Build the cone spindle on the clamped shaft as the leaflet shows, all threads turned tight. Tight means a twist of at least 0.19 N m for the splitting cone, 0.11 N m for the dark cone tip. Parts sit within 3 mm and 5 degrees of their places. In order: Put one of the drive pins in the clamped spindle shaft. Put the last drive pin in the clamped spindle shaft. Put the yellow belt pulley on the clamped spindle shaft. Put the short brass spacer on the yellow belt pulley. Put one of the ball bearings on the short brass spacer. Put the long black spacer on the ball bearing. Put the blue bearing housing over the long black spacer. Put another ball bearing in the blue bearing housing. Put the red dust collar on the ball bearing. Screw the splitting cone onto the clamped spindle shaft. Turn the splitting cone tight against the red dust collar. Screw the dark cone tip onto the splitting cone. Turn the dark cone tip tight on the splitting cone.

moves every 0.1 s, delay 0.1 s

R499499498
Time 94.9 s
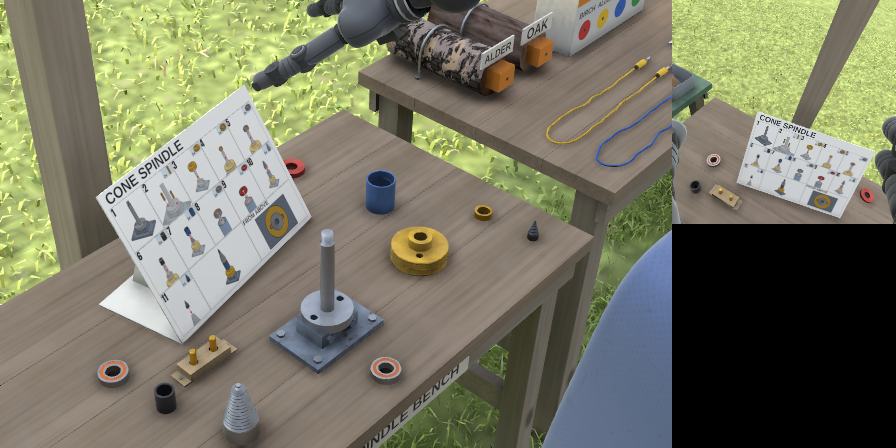C538 R486669571421549536532483593152t500408677i515590678m485590678e640617604

R499501498
R500508498e501512502
R500516498e502521502
R500524499e501528503
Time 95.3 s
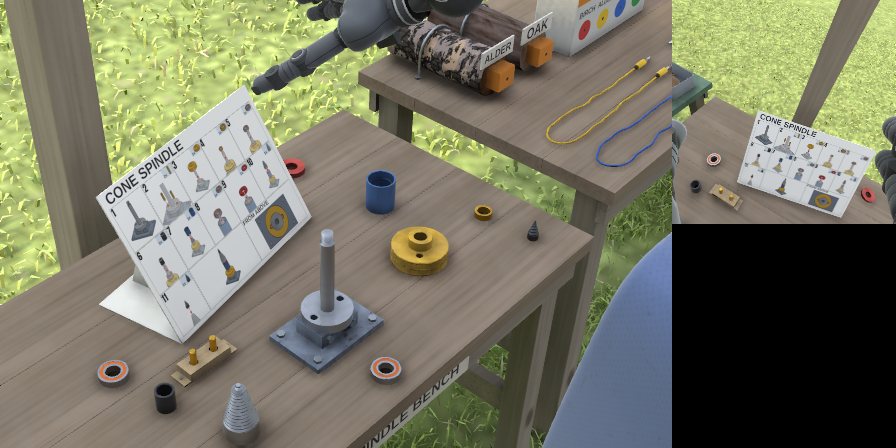C538 R486673570421549536532483593152t500408677i515590678m485590678e640621604

R499525499e500527503
R499524498e500526503
R499522497e501525502
R500521498e502525502
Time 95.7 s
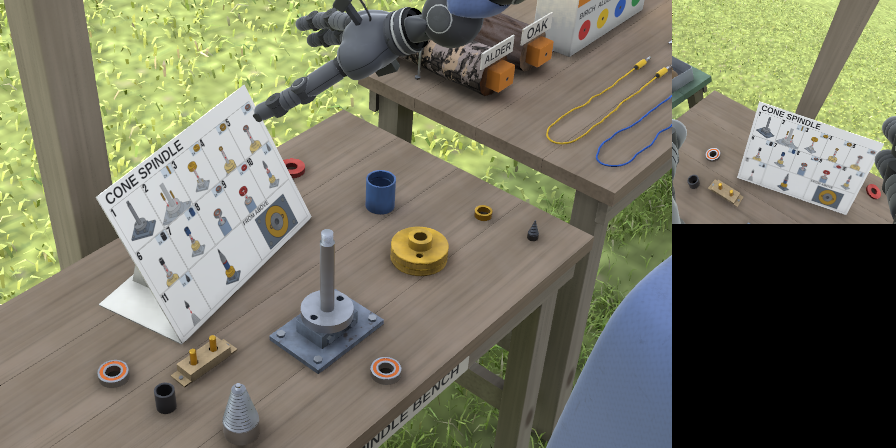C538 R486683571421549536532483593152t500408677i515590678m485590678e640629605

R500520498e502525502
R500516498e502523501
R499508498e502515500
hold
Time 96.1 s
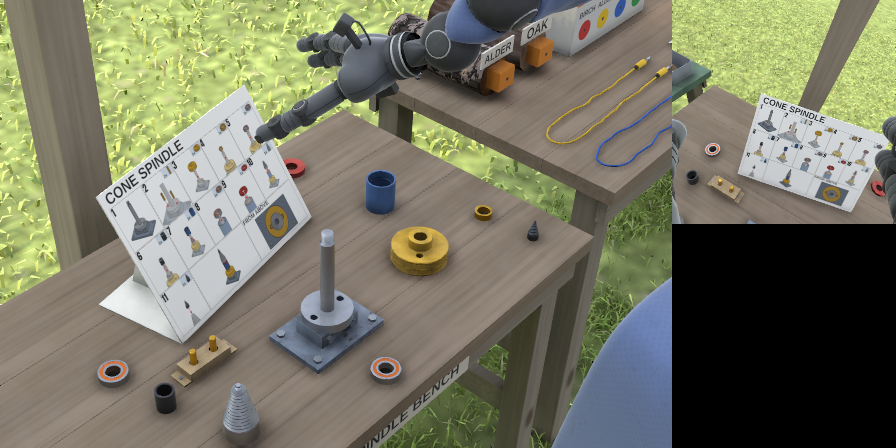C538 R486691571421549536532483593152t500408677i515590678m485590678e640638604

hold
hold
hold
hold
B502501506
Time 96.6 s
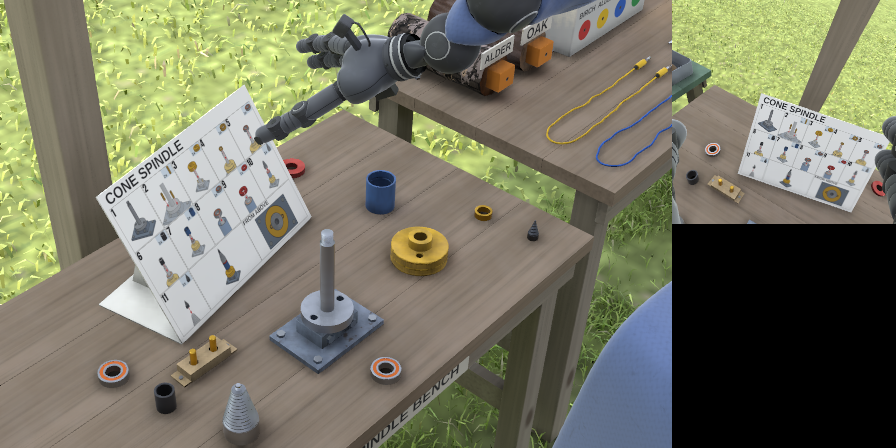C538 R486690570421549536532483593152t500408677i515590678m485590678e640639604

B507504520
B513509537
B519512552
B523515563
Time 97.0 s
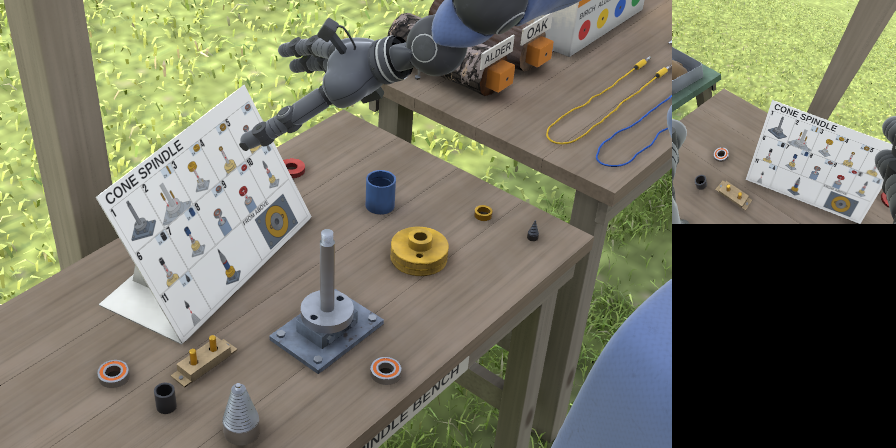C538 R474690562418549530525483595152t500408677i515590678m485590678e619639608

B524516568
B524516567
R503497497 B522514562
B518512550
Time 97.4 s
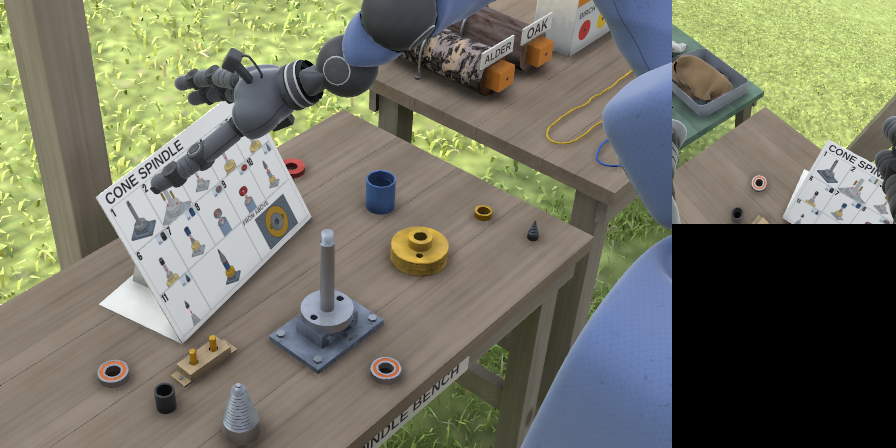C538 R446691541414549516509483598152t500408677i515590678m485590678e588639610

B512508534
B506504517
hold
hold
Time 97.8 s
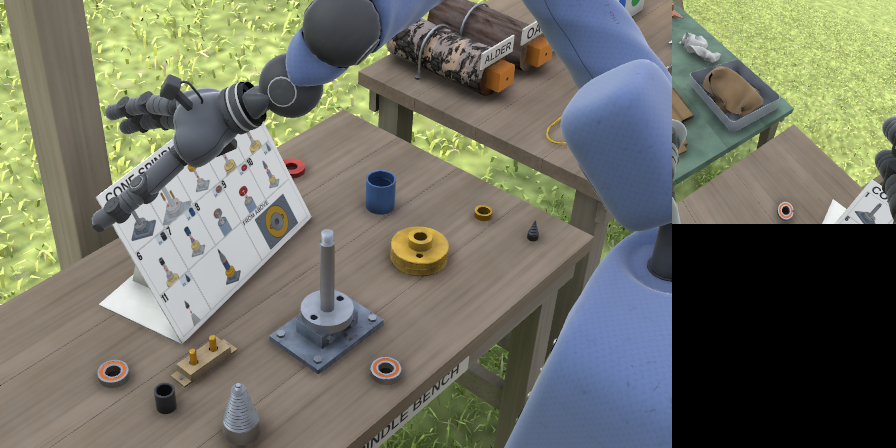C538 R432691525413549507498483599152t500408677i515590678m485590678e566638609

hold
hold
hold
hold
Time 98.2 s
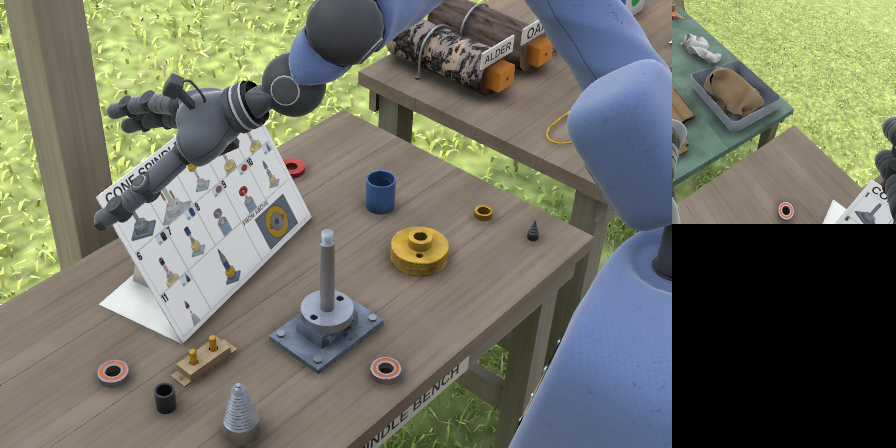C538 R432690525413549507498483599152t500408677i515590678m485590678e565639609

hold
R505507504499500498500
R509518510497500496500t500504500i500496500m500496500
R513530516495500494500t500512500i500488500m500488500
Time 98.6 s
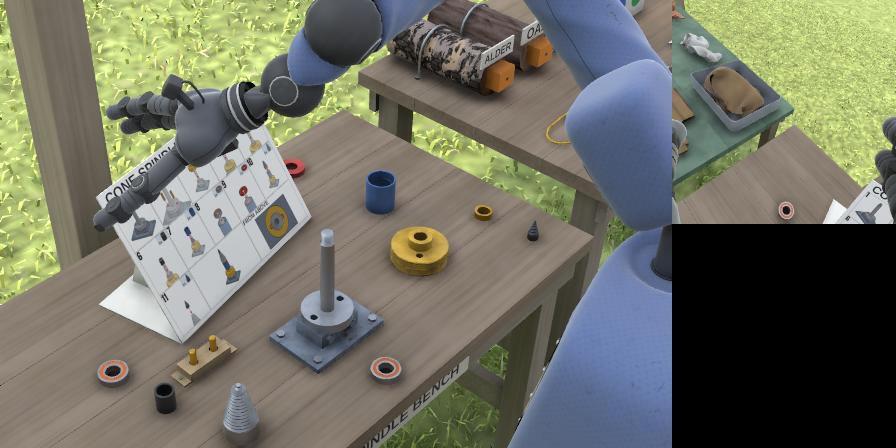C538 R433693526414551506498484599152t500408677i515590678m485590678e567641612

R516537519494501493500
R517542520494501492500t500510499i500490499m500490499
R516544519493501492500t500508499i500489499m500489499e514531525
R515545518493501492500t500507500i500489500m500489500e514531524
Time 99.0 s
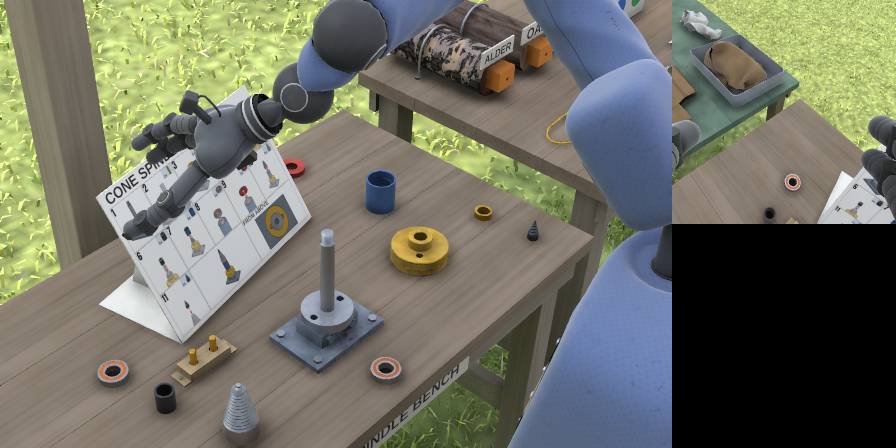C538 R439707534419558503498492600134t500421677i515577678m485577678e571650619

R515545518494501491500t500506500i500488500m500488500
R516546518494501491500t500506500i500487500m500487500
R515545518494501491500t500507500i500488500m500488500
R515545518494501491500t500508500i500488500m500488500
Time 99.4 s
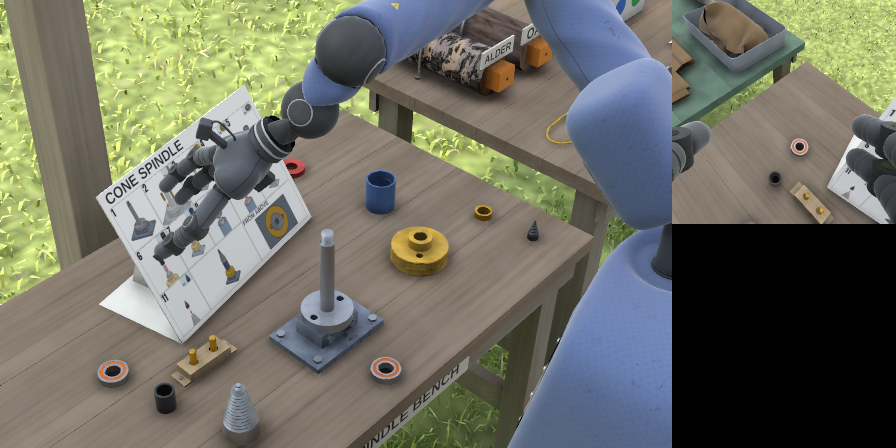C538 R445726542426567498499502600110t500429677i515562678m485562678e576662628

R514545517494501491500t500509500i500488500m500488500e513531516
R514546517494502491500t500509500i500488500m500488500e513529514
R514546517495502491500t500509500i500488500m500488500e512529513
R514546516495502491500t500510500i500488500m500488500e511530513
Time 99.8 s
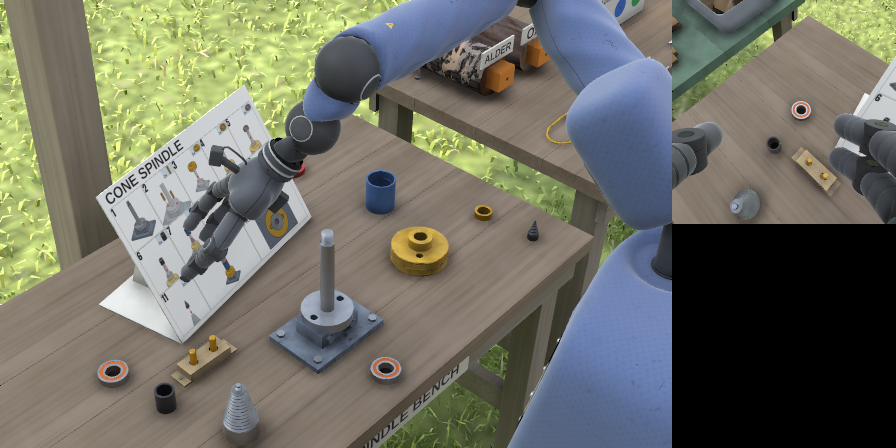C538 R452749551436577493503511599083t500441677i515546678m485546678e582677636

R513546516495502491500t500509500i500488500m500488500e509530511
R512547515495502491500t500511500i500488500m500488500e509529510
R512547515495502491500t500512500i500488500m500488500
R511543513495502491500t500512500i500488500m500488500
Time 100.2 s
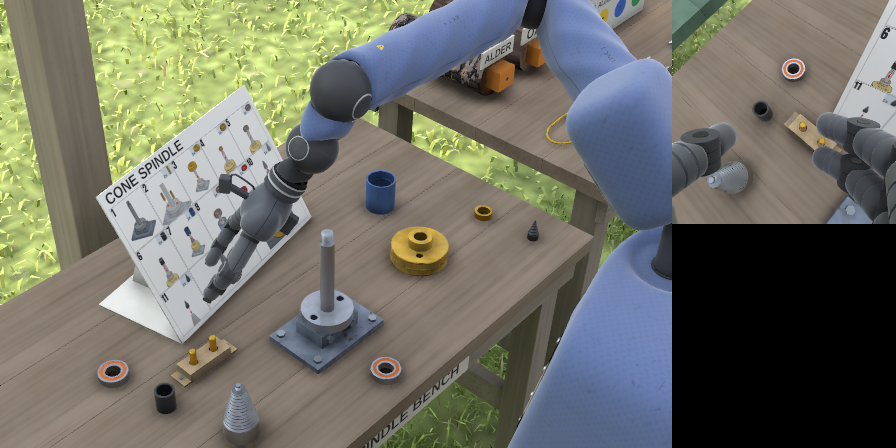C538 R458769558446584488507518598056t500453677i515532678m485532678e585689640

R509539511496502492500t500512500i500488500m500488500
R506531507497502494500t500512500i500495500m500495500
R503519503499501496500t500512500i500496500m500496500
R501508500t500512500i500498500m500498500
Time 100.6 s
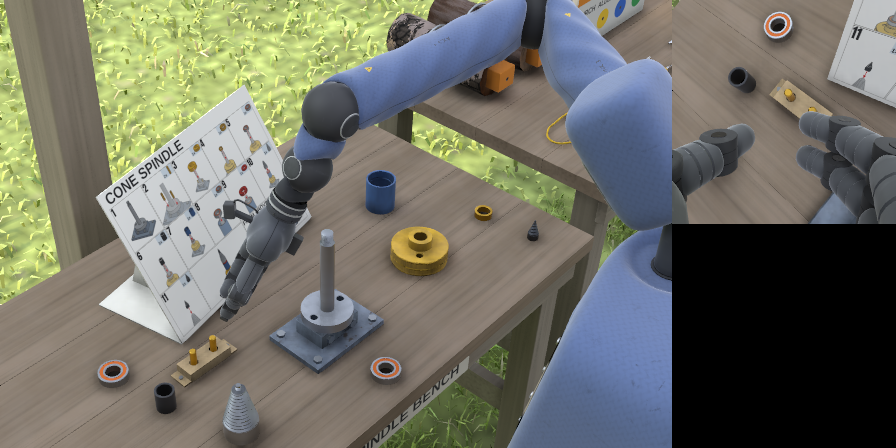C538 R461785563455588485512523597030t500468677i515521678m485521678e585697641

Rt500503499i500496499m500496499
Rt500512495i500489496m500489496
Rt500502499i500499499m500499499
Rt500511497i500494498m500494498
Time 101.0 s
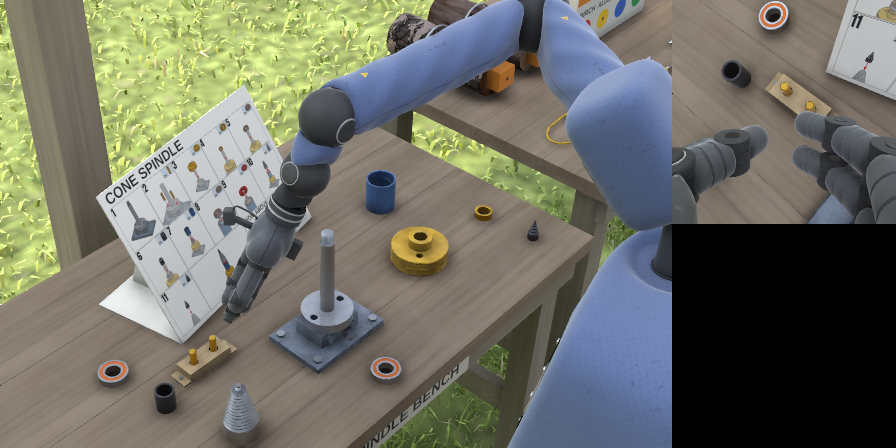C538 R461786563456588485512523597016t500477675i515516677m485516677e585697641

Rt500517494i500489496m500489496
R500498498t500497502i500503502m500503502
R500498497t500492504i500508503m500508503
hold
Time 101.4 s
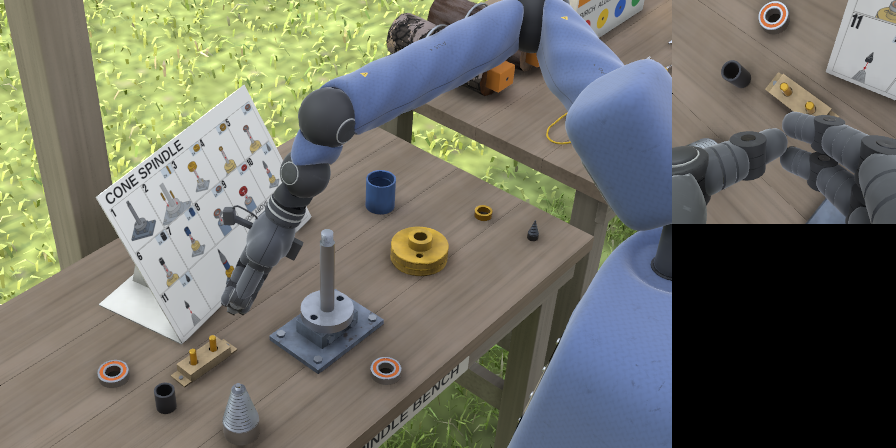C538 R461786563456588485512523597000t500491672i515508674m485508674e585697641

hold
hold
R498507501501500496500
R496516502503501492500
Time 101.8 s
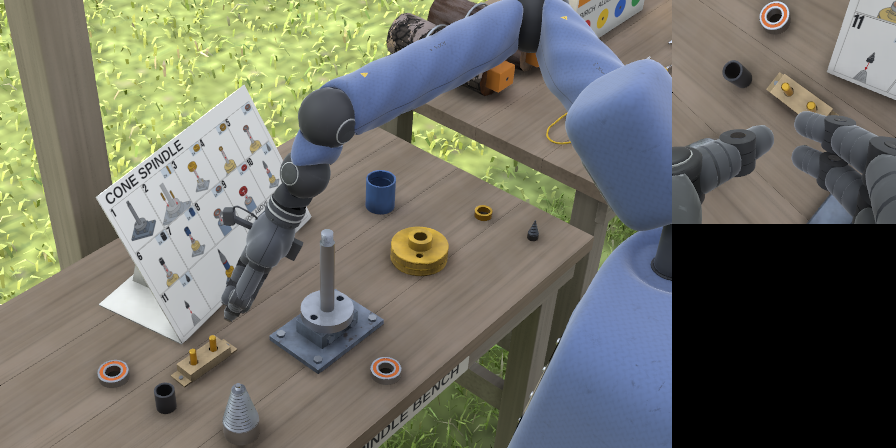C538 R461786562456588485512523597015t500480676i515518678m485518678e584697641

R494525503504500488500e466495486
R494529503505500486500
R496524502504500488500
R498517501503500491500
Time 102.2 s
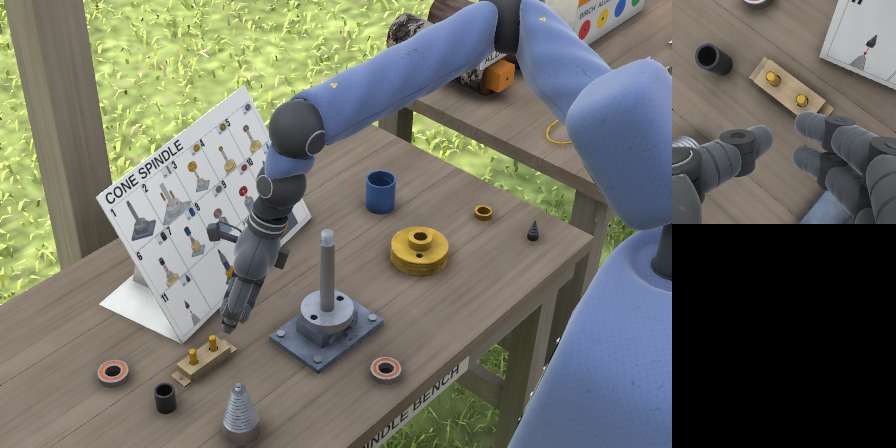C538 R459796564469595489515516598015t500480676i515518678m485518678e572695636

R500507501
hold
R501498498501500500500
R500499498
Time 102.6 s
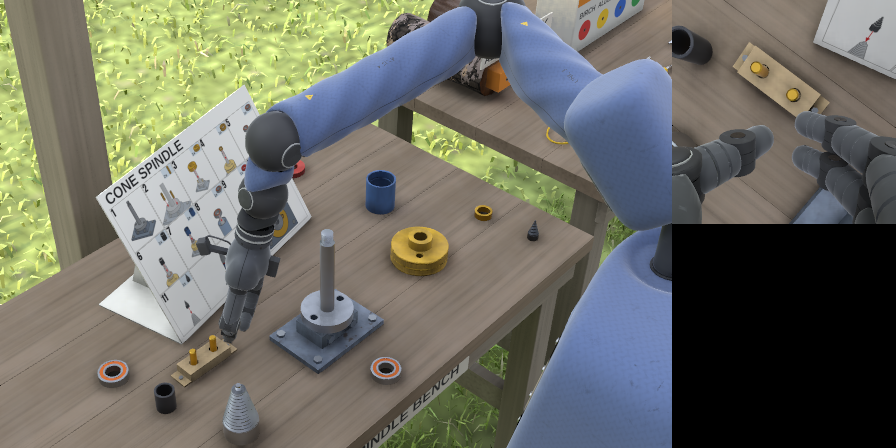C538 R459801565477597491516512598015t500480676i515518678m485518678e566695633

R498500498
R492504500
R485509502
R483513502
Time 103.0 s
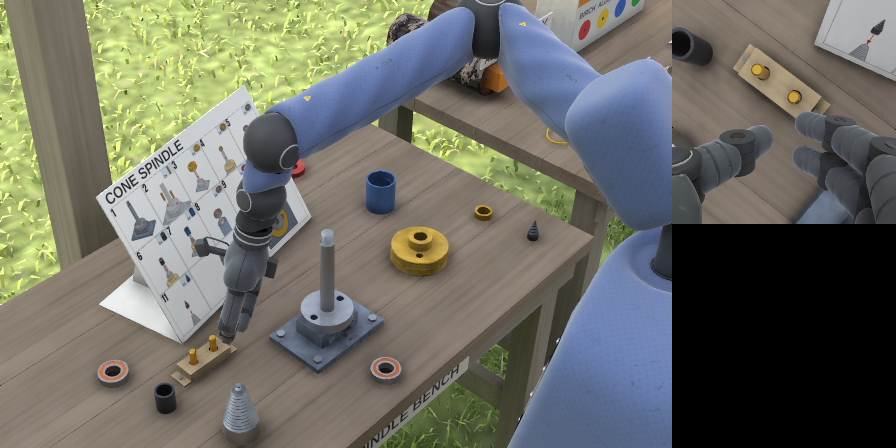C538 R458801565477597492516512598015t500480676i515518678m485518678e564695632

R486513502
R492513501
R497511500
R500507499
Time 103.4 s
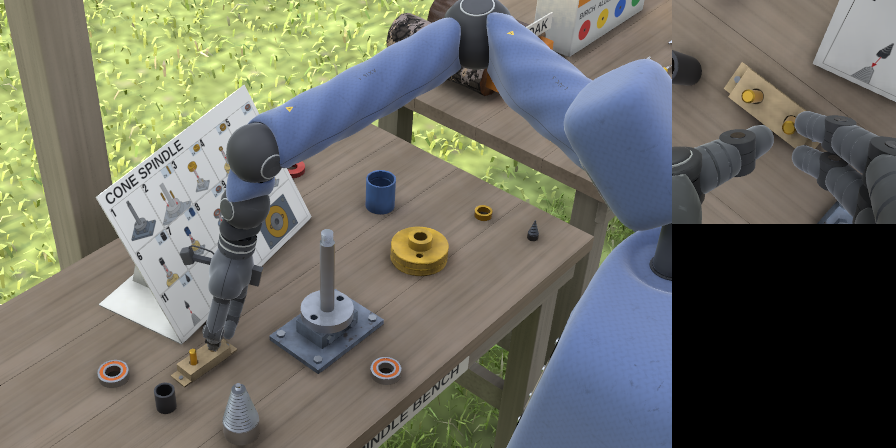C538 R452807566477597492516512598015t500480676i515518678m485518678e560699630

hold
hold
Rt500503500i500496500m500496500
Rt500504500
